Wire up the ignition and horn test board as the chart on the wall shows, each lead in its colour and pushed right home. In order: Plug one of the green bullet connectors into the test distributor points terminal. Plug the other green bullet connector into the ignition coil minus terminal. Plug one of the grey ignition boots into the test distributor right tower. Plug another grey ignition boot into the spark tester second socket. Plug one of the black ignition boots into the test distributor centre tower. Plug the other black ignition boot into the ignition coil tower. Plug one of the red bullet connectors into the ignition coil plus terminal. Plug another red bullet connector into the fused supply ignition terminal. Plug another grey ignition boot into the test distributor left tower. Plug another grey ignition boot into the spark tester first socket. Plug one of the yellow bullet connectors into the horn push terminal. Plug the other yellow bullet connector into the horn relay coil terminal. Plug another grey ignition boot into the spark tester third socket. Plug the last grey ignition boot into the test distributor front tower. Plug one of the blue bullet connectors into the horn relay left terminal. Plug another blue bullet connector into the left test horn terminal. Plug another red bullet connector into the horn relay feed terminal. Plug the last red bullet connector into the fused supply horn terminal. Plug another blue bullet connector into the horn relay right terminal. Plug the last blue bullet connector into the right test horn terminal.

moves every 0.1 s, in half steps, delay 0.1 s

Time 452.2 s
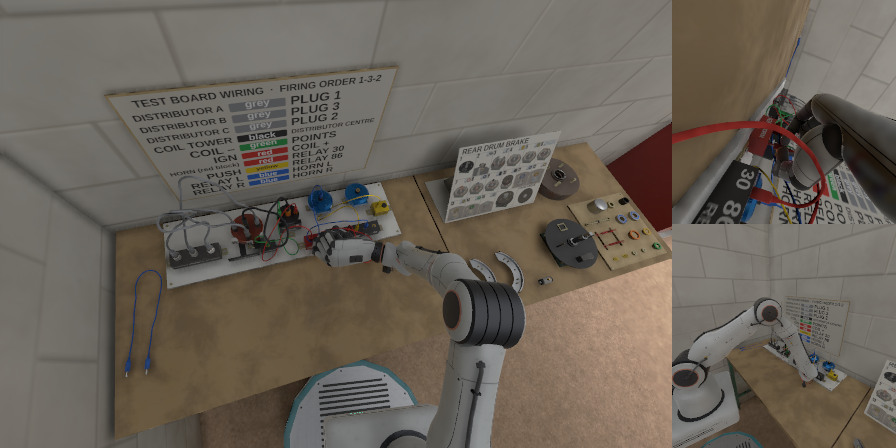C564 R512727352443531576419494441000t525551655i527577657m509565589r486562579l469560572e571617270

hold
R502498499
Rt501506497i500494496
R501494498
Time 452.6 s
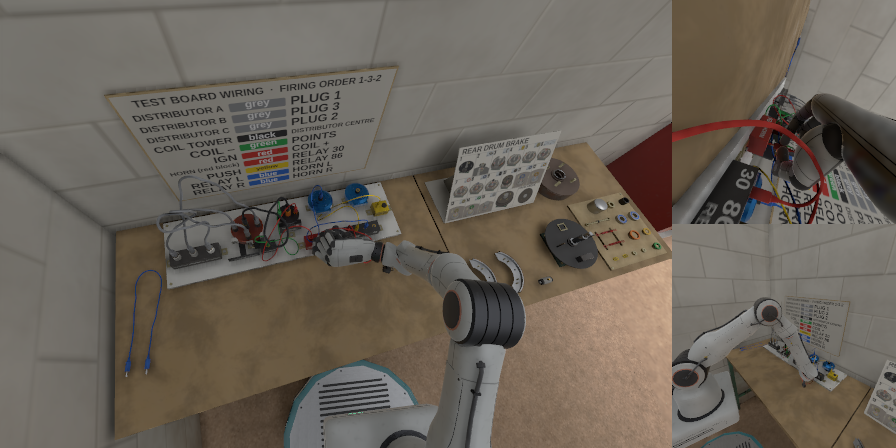C564 R512727352443531576419494441000t525552655i527577657m509565589r486562579l469560572e571617270

R501490498
R501492498498500501500i501494497
R501496498494500502500
R501498498494500502500
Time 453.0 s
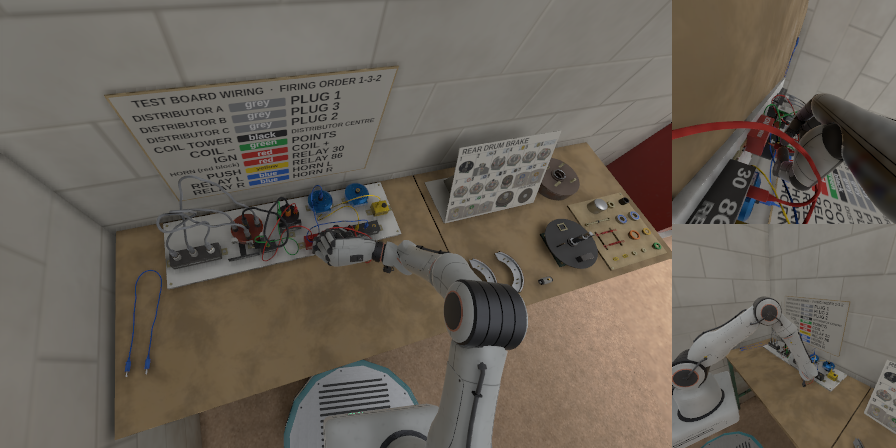C564 R512726352443532576419493442000t525551655i526577657m509565589r486562579l469560572e571616270

R501498498496500501500
R501500498
hold
R501502498
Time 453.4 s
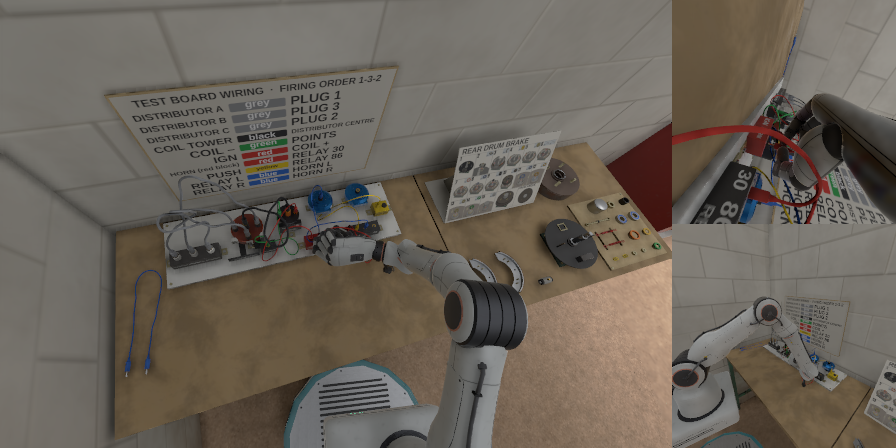C564 R512726352442533575419491442000t525551655i526577657m509565589r486562579l469560572e571616270

R501504498
R501504498
R499504498
R499504498
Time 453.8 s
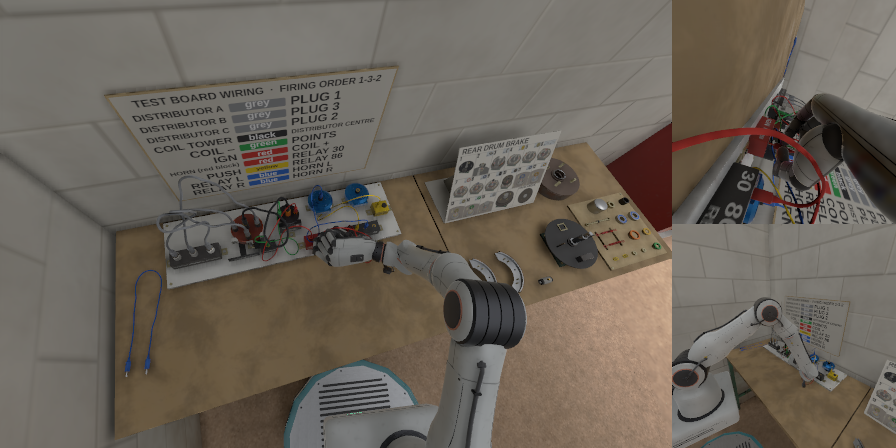C564 R512727351442533575419491442000t525551655i526577657m509565589r486562579l469560572e571617270

R501498498t502508496i502493496
Ri502492496
hold
Ri501492496
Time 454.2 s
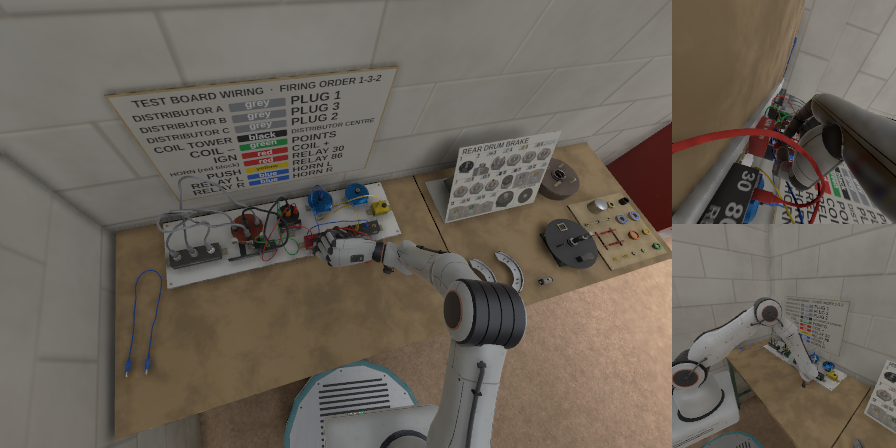C564 R512727351442533575419491442000t525551655i527577657m509565589r486562579l469560572e572617270

hold
hold
Rt501507497i501494497
R499494498
R499492498
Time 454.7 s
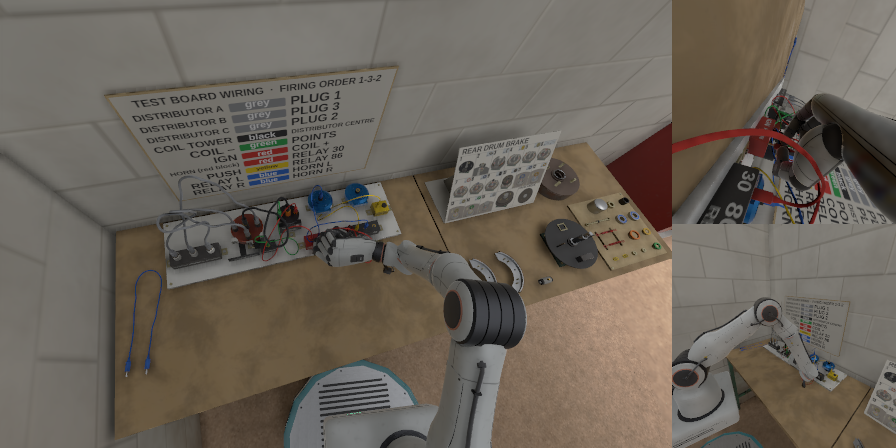C564 R512727351442533575419491442000t525551655i527577657m509565589r486562579l469560572e572617270

R496494501498500501500
R495498504496500501500
hold
R500500500
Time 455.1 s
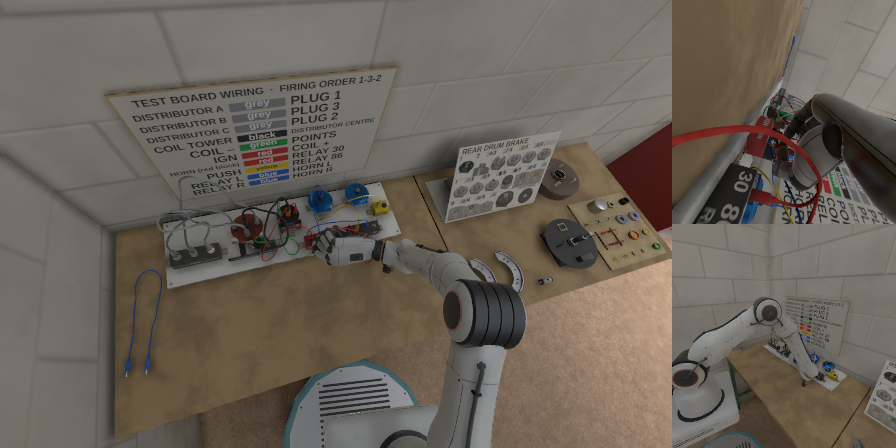C564 R512727352442534574419490442000t525551655i527577657m509565589r486562579l469560572e571617270

R502502499
R502502499
R499504498
R499504498
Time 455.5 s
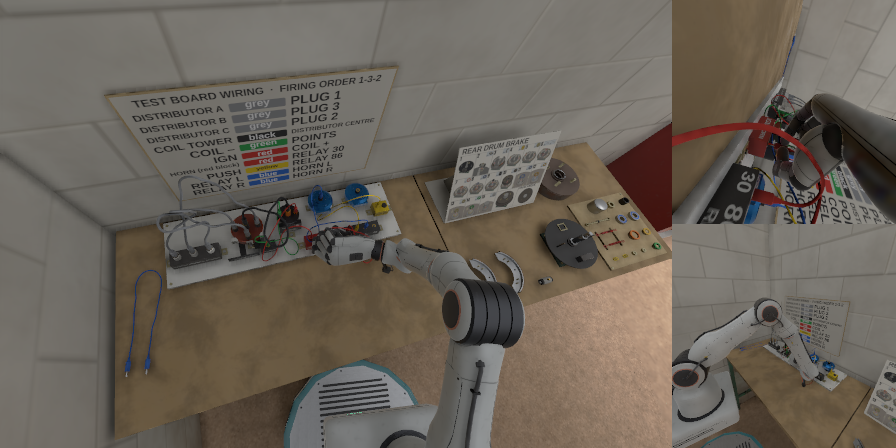C564 R512727352442534574419489442000t525551655i527577657m509565589r486562579l469560572e571617270

R501498498i501493496
Rt502508496i501492495
hold
Ri501492496
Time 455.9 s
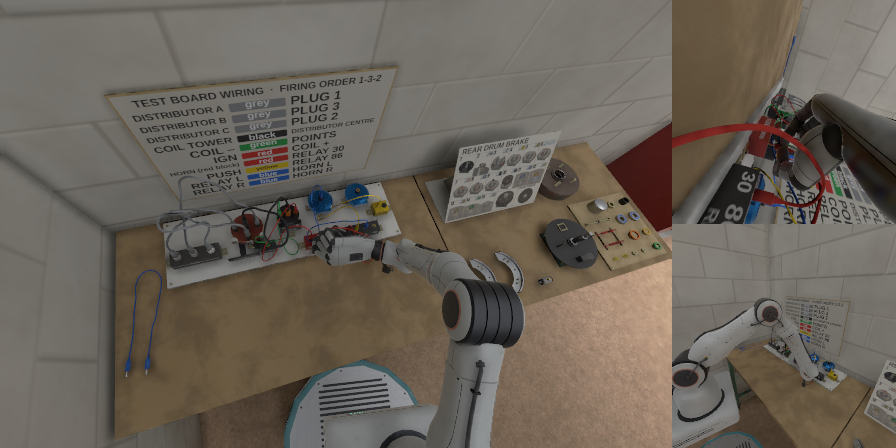C564 R512727352442534574419489442000t525551655i526577657m509565589r486562579l469560572e571617270

hold
hold
Rt502508497i502493497
R499496498t501507497i501494497
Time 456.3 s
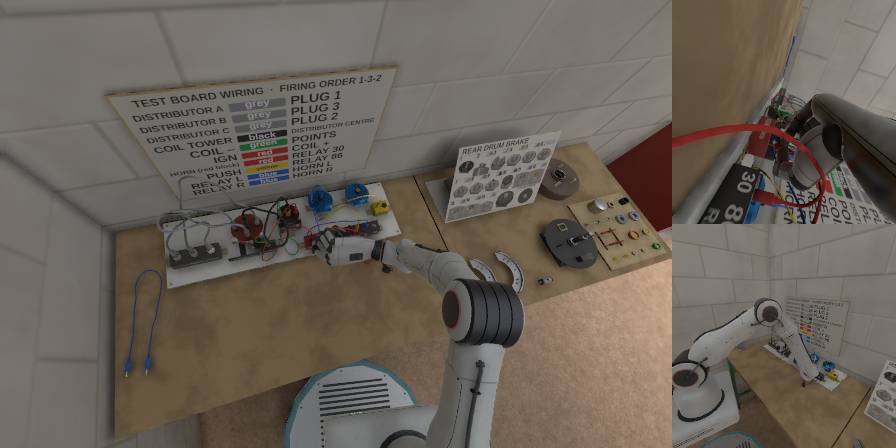C564 R512727352442534574419489442000t525551655i526577657m509565589r486562579l469560572e571617270

R499494498
R501494498502500499500
R503496497504500499500
R503498497504500499500
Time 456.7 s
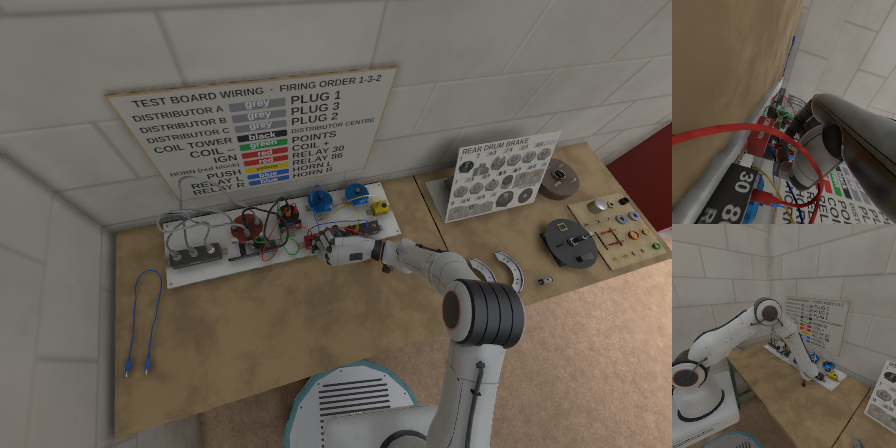C564 R512727352442534574419490442000t524551655i526577657m509565589r486562579l469560572e571617270

R503500497
R501502498
R501504498
R499504498
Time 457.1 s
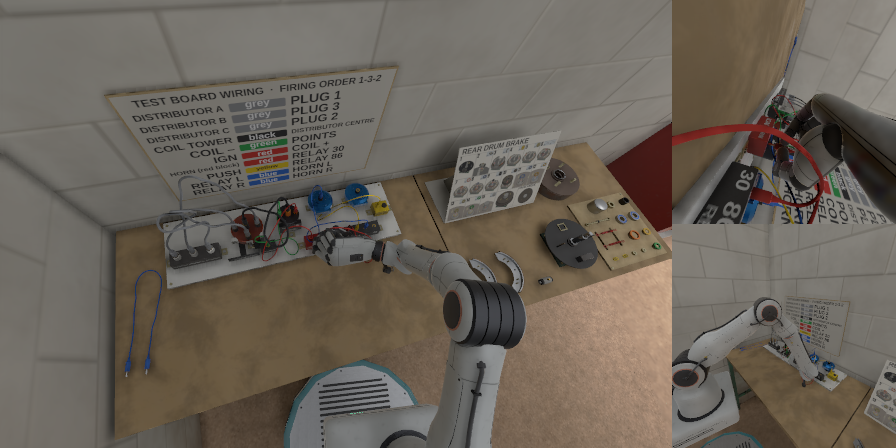C564 R512727352443533575419491442000t524551655i526577657m509565589r486562579l469560572e571617270

R501504498
R501504498i501493496
R499498498t503509496i502491495
hold
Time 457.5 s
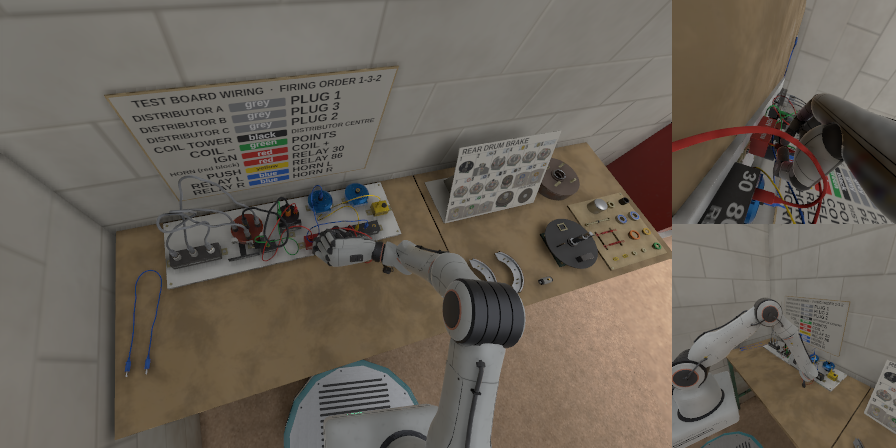C564 R512728352443533575419491442000t524552655i526577658m509565589r486562579l469560572e571617270

Rt502509496
hold
hold
R502498499
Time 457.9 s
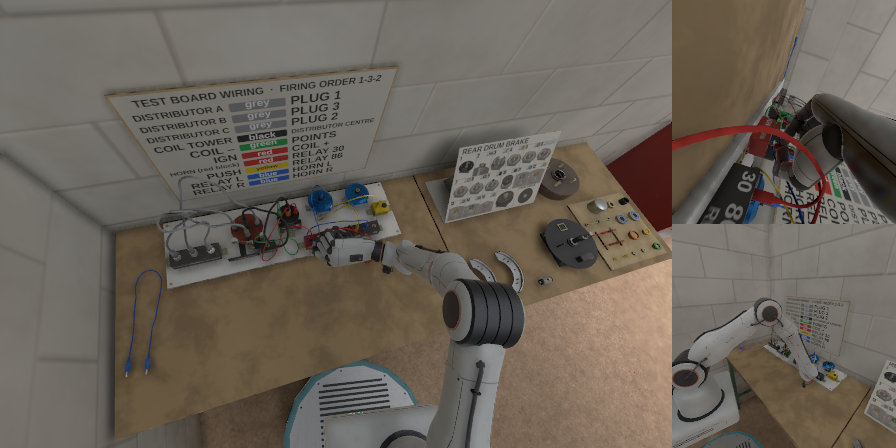C564 R512728352443533575419491442000t525552655i526577657m509565589r486562579l469560572e571617270

R502496499t502507497i501494496
R501494498
R501492498499500498500i501494497
hold
R501496498
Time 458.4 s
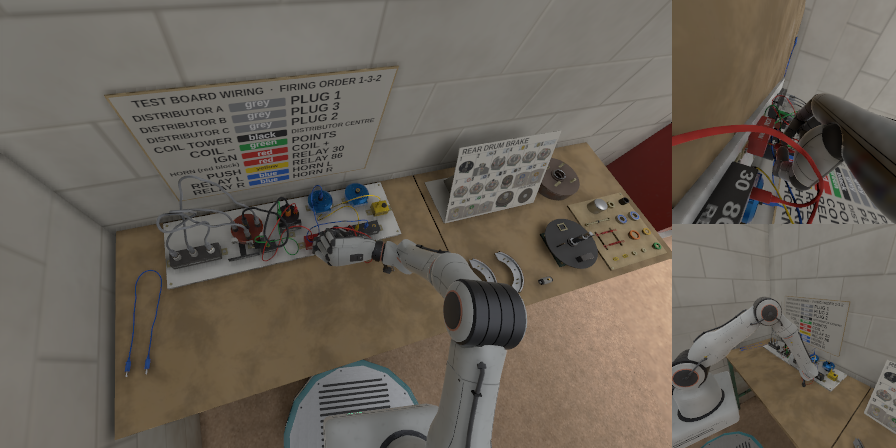C564 R512727352443534575419492442000t525551655i526577657m509565589r486562579l469560572e571616270

R501500498
hold
R502502499
R502504499
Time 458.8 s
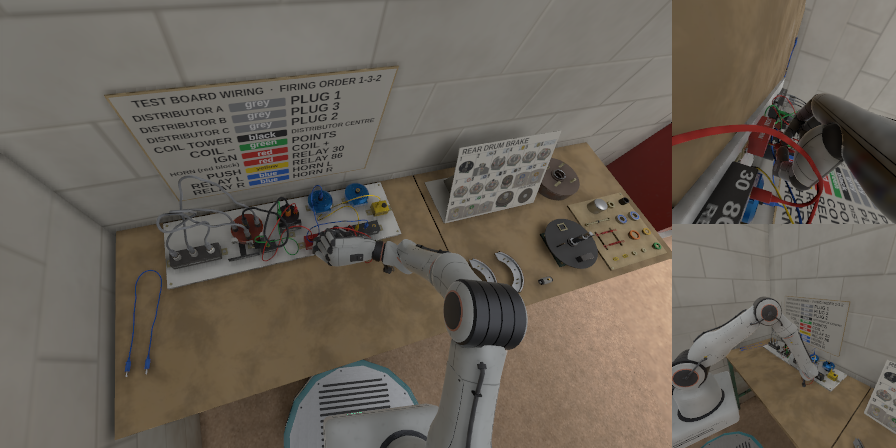C564 R512727352443534575419492442000t525552655i526577657m509565589r486562579l469560572e571616270

R501506498
R499504498i501493496
R499498498t501509496i501492495
Rt502509496i502491495
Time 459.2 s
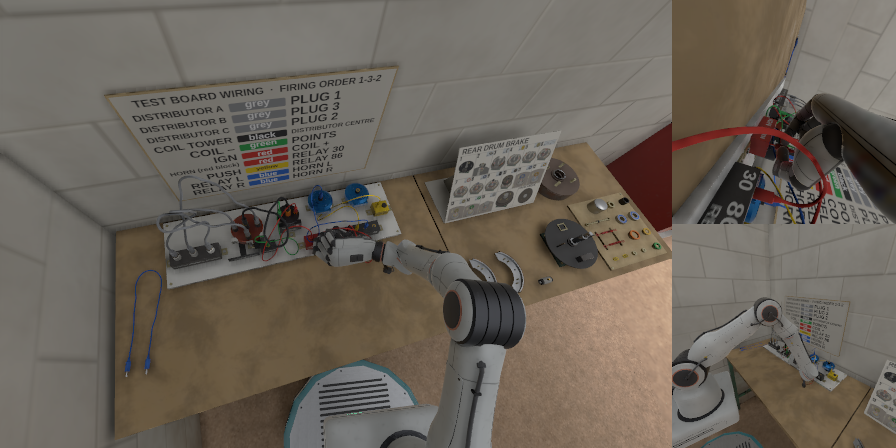C564 R512728352443534575419492442000t525552655i526577657m509565589r486562579l469560572e571617270

hold
hold
hold
hold
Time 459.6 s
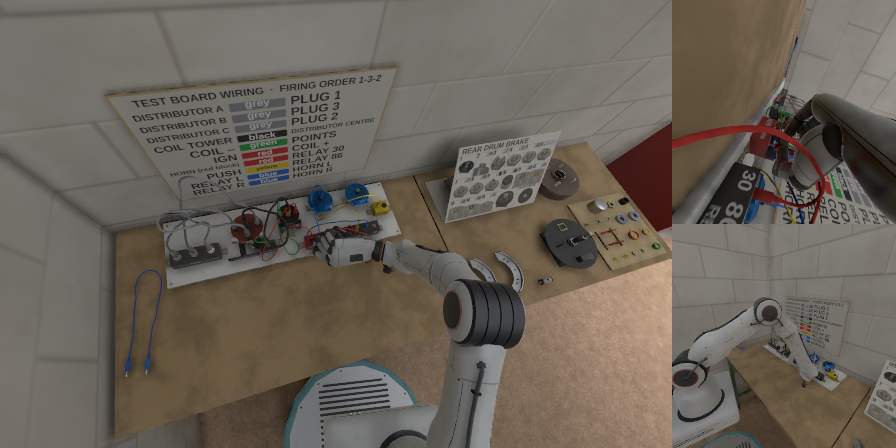C564 R512728352443534575419492442000t525552655i527577657m509565589r486562579l469560572e571617270

R501496498t501506497i500494497
R501494498
R500492500
R498494501496500501500
